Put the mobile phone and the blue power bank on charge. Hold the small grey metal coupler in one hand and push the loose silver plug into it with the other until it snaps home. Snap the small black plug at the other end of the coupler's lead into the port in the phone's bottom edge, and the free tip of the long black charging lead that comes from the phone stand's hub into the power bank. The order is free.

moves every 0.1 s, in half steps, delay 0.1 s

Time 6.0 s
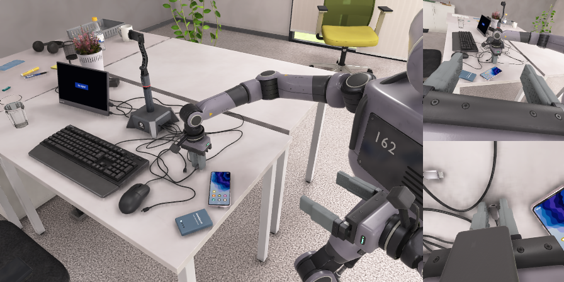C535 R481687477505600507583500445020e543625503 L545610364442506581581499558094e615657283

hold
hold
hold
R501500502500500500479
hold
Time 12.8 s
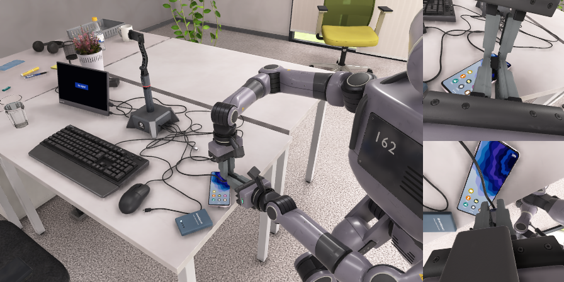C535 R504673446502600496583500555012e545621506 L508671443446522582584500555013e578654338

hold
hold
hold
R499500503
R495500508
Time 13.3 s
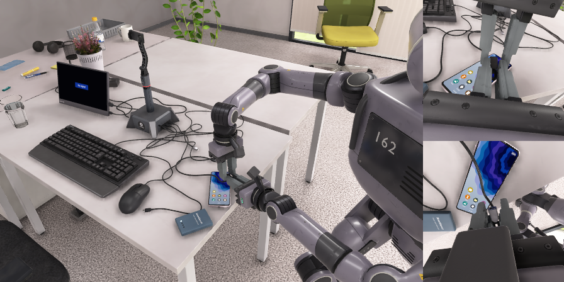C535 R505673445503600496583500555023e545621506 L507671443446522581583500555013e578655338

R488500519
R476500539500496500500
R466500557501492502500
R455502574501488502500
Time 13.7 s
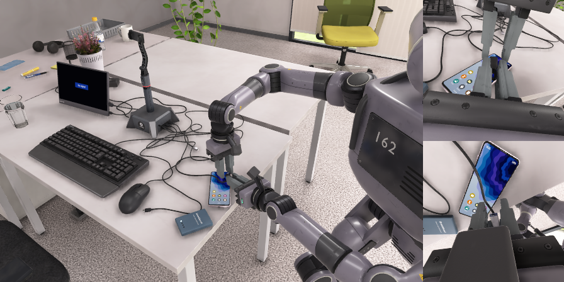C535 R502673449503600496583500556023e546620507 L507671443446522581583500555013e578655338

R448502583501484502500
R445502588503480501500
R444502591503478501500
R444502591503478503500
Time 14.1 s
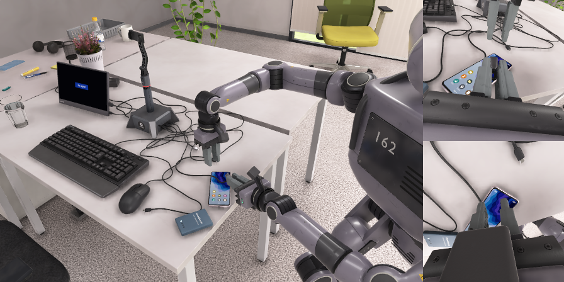C535 R491673466502600497576500565023e548619510 L507671442446522581583500555012e578655338

R444502591503480503500
R444502591503480503500
R445506588503480501500
R448512583501484502500
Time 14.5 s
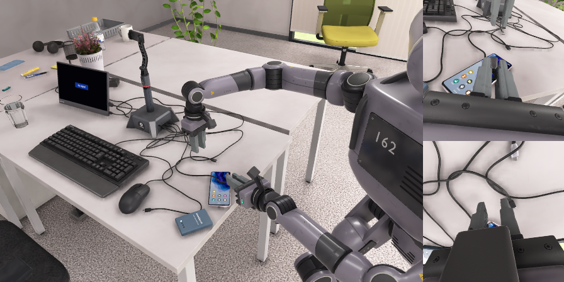C535 R479674485501600499566500575023e547619508 L507671442446522581583500555012e578655338

R454516572501488502500
R466514551
R478512532
R488508515
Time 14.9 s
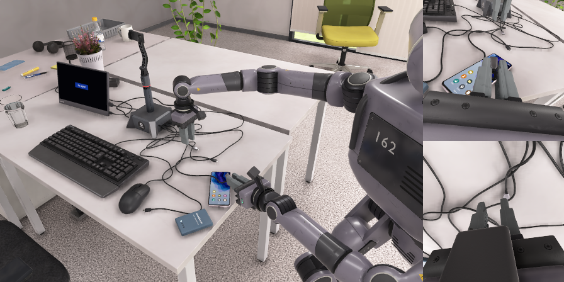C535 R470676500501600499559501581023e541620502 L507671442446522581583500555012e578655338

R495504504503500501500
R499500498
hold
hold
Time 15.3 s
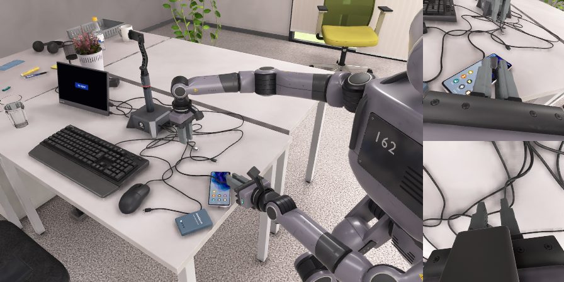C535 R468677502500600500559500581023e540620501 L507671442446522581583500555012e578655338

R508502497
R519504495500504500500
R537508491500506500500
R550512486500508500500
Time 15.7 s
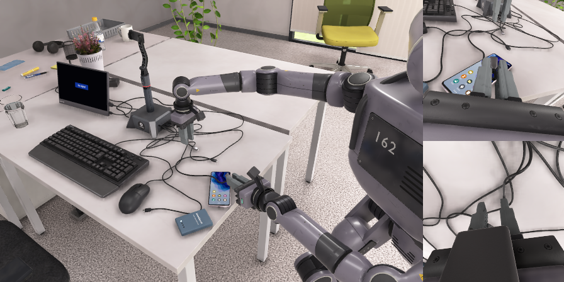C535 R470678502500600500560500580023e542620503 L507671443446522581583500555012e578655338

R552518485500508500500
R543524489500508500500
R521528499
R498528507
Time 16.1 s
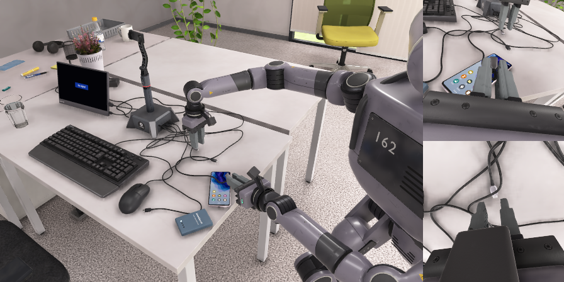C535 R480681499500600500564500577023e550620511 L507671442446522581583500555012e578655338

R482520515
R473510520
R474506522
R478510517
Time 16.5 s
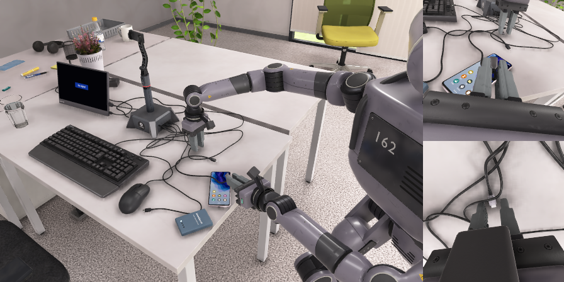C535 R478686502500600500565500576023e548621509 L507671442446522581583500555012e578655338

R488512509
R497510503
hold
R500502500500502500500
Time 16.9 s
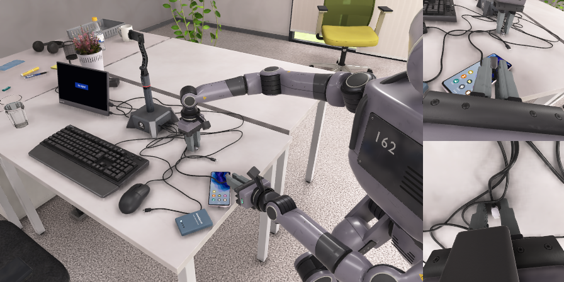C535 R475688504500600500565500576023e546623506 L507671443446522581583500555012e578655338

hold
R500500500500500500476
hold
hold
hold
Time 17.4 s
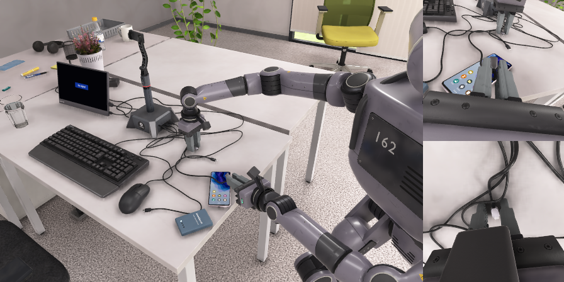C535 R475688504500600500565500576023e546623506 L507671442446522581583500555012e578655338

hold
hold
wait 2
R500490500
R502480499
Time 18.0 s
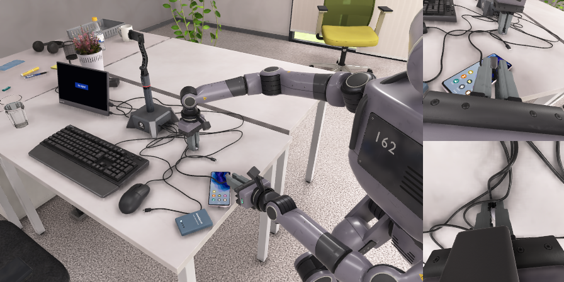C535 R475688504500600500565500576011e546623506 L507671442446522581583500555012e578655338

R502464495
R505454490
R511452479
R519460465
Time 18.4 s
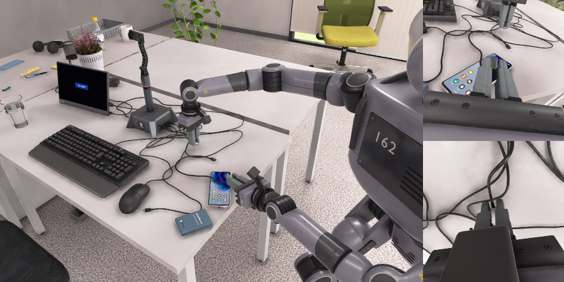C535 R476680503500600500565500576011e547621508 L507671442446522581583500555012e578655338

R524472449500502500500
R527482439
R529488434500506500500
R530492431497510499500
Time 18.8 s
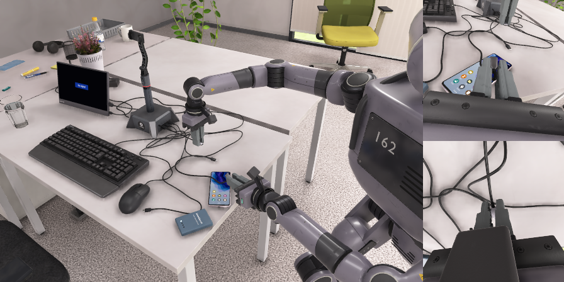C535 R481675492499600501566500575011e550618511 L507671443446522581583500555012e578655338

R532494424497512499500
R531496429499514498500e500494500
R533496428500514500500
R532494426498514501500
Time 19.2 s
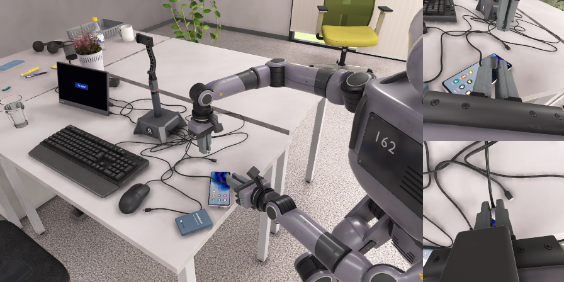C535 R487673478500600501573499568011e551618512 L507671443446522581583500555012e578655338

R532496426497514499500
R531496429499516498500
R530496431500514500500
R528496436500510500500
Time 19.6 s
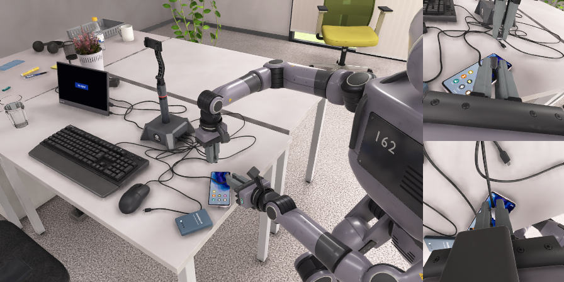C535 R494673464499600502580500560011e549618510 L507671443446522581583500555012e578654338

R525498446497506499500
R522498456497504499500
R516500468
R511500479
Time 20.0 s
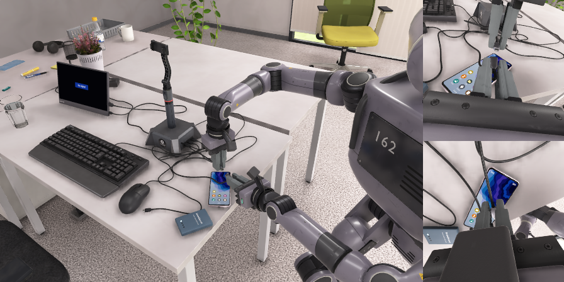C535 R498672455499600502583500556011e547620508 L507671443446522581583500555012e578654338

hold
hold
hold
hold
hold
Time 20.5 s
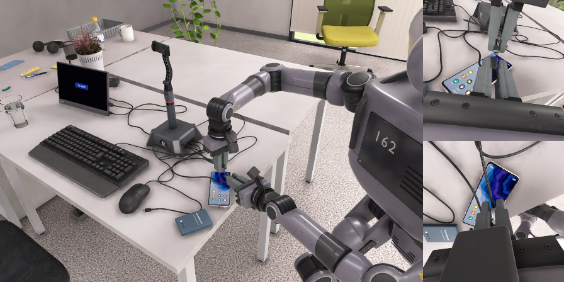C535 R499672454499600502583500556011e546620508 L507671443446522581583500555012e578654338

R500500487494496496500
R498502484489492493500
R499502481489492493500
R505500483
hold
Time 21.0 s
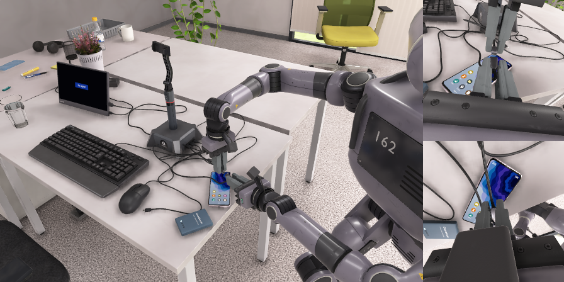C535 R499673452502600497581500559010e546620507 L507671443446522581583500555012e578654338

R503500490497498499500
hold
hold
R502498495
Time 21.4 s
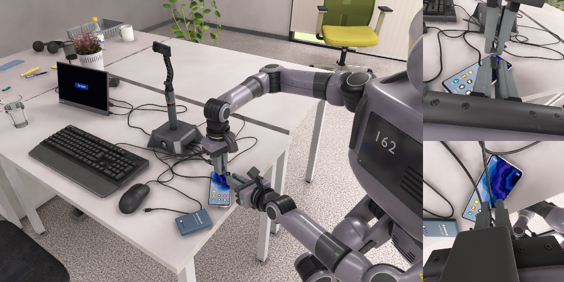C535 R499673451502600497581500559010e545621507 L507671443446522581583500555012e578654338

R502498495497500499500
R504498492497504499500
R505500492497508499500
hold
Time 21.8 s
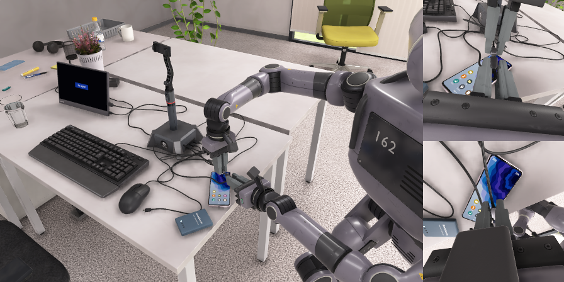C535 R499673451503600496581500558010e546620507 L507671443446522581583500555012e578654338

hold
hold
R504500492
R505500490
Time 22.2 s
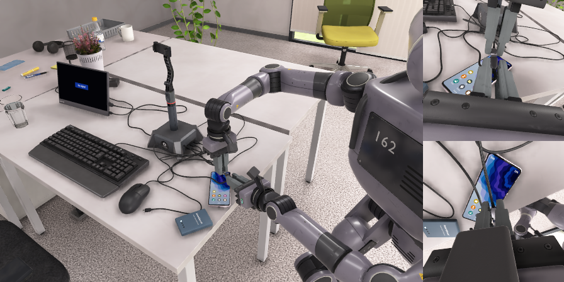C535 R500673451503600496583500556010e546621507 L507671443446522581583500555012e578654338

Le492492495
R504498492
Le487484494
hold
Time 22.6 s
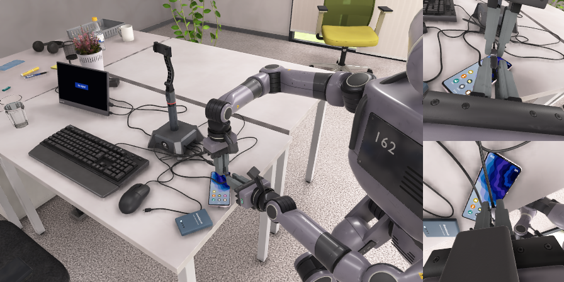C535 R500673450502600496583500556010e546621507 L507671443446522581583500555012e577653337

R504500492 L498500501
R507500489 L497500503
R508500486
R509500484 L496500506
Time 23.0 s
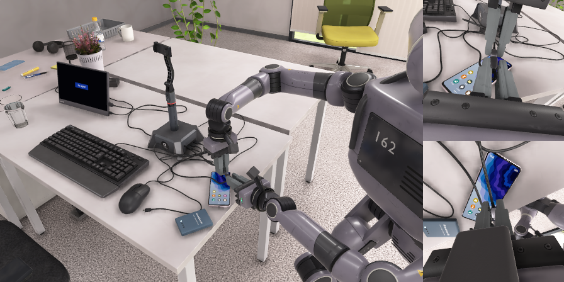C535 R500673450502600497583500555010e546621507 L507671443446522581583500555012e576652337

R512500481 L494500507500500500500
R513500478 L495498508
L495498508
R513500478
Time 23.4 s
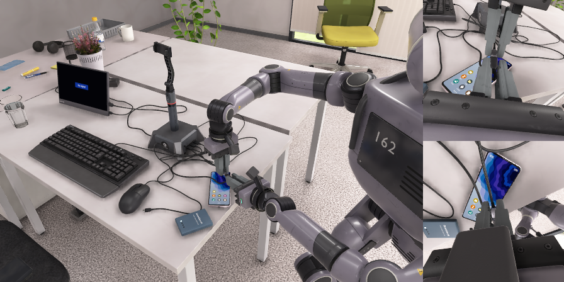C535 R501673450501600498584500555010e545621507 L507672443446522581584500555012e576651337

hold
hold
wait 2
Le493488511
hold
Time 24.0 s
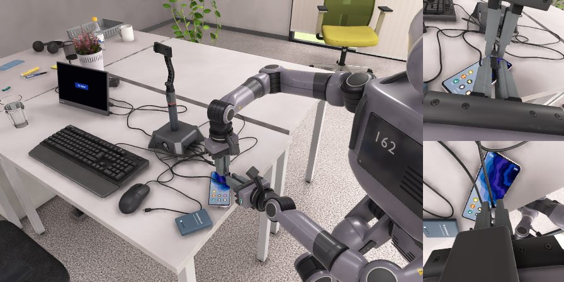C535 R501673450501600498584500555010e545621507 L507672443446522581584500555012e576651337

R513500478 L493498509
R514500475 L493498511
hold
hold
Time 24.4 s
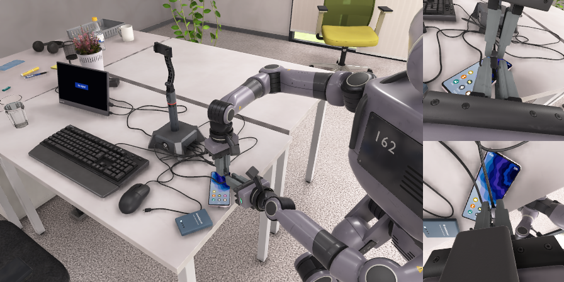C535 R501673450500600498584500555010e545621506 L507672443446522581584500555012e575649337

hold
L493498511
hold
R509500484 L496498508
R507500489 L498498505
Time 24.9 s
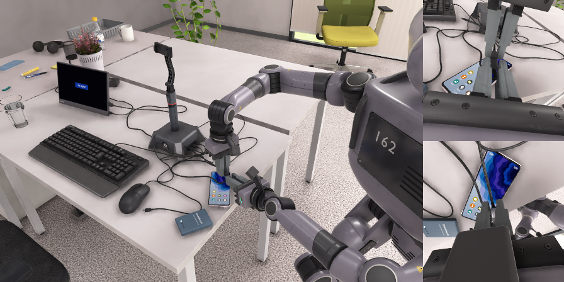C535 R501673449500600498584500555010e545621506 L507672443446522581584500555012e575649337

R502498495 L499498503
R499498498 L502498499
R499500498
hold
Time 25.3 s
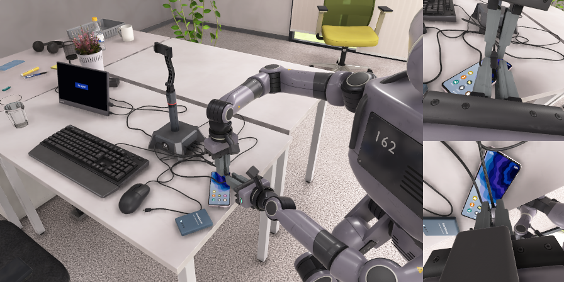C535 R501673449503600496583500556010e545621507 L507671443446522581583500555012e575650337

hold
L501500497500500500518
hold
hold
R499500498
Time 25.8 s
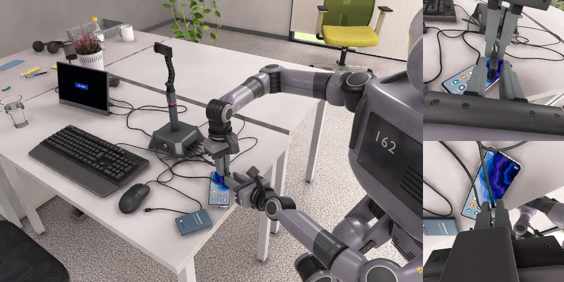C535 R501673449503600496583500556010e546621507 L507671443446522581583500555031e575650337

hold
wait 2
R499500498
R494500502
R485504510 L506498493
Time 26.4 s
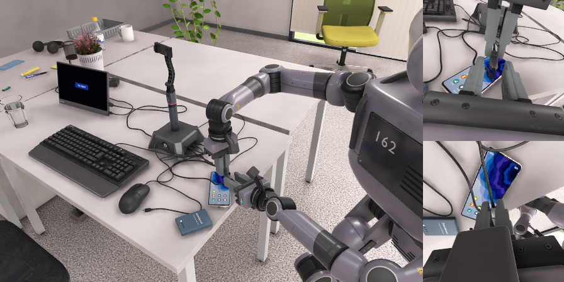C535 R501673450503600496583500556010e546621507 L507672443446522581583500555030e575650337

R470508522 L512498485e510516481
R454514538 L519496472e518528468
R441516549 L528492460e526534454
R437518553 L538486448e535536444
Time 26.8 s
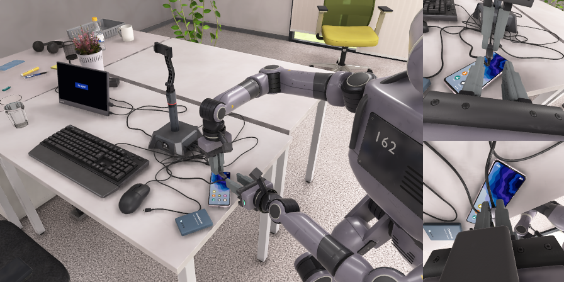C535 R495674454503600495583500556010e545621506 L510671440446522581583500555030e577653333

R438520551 L542482442e540536441
R445526546 L544476441e537526439
R453530539 L539474445e530516442
R462534531 L530478459e520506456
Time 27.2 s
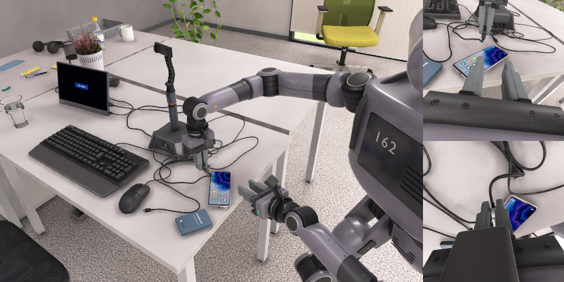C535 R482679464503600495583500556010e542623503 L518667428446522581583500556030e585660321

R472536523 L518488474e511502472
R480530516 L508492488e503498486
R489520510501500502512 Le500498496
hold
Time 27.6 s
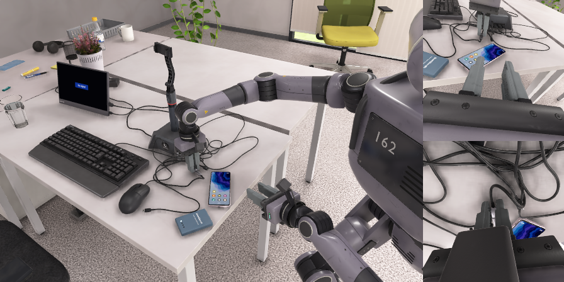C535 R476685469503600495583500556010e540625500 L523664421446522581583500556030e589661314

hold
hold
hold
hold
